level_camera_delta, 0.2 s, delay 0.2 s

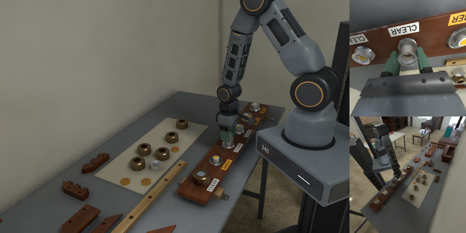R 178 586 975, 0 100 0, -51 0 -86, 41. Base. Camera 1474, -3 45 89, 100 6 0

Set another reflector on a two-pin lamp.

R500521500500500500496 B500500500
